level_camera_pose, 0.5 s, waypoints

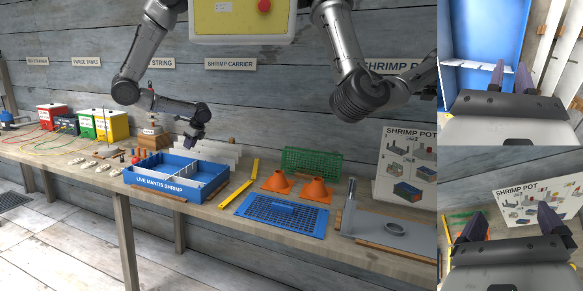R 685 124 893, 37 61 70, 88 1 -47, 94. L -136 386 1168, -37 91 19, 46 0 89, 24. Base. Camera 532, 0 32 95, 100 0 0
R671531473537561570588501453094 L466597542463591519546500589024 B500500500

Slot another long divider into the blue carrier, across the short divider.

L489597581471595515546500589024
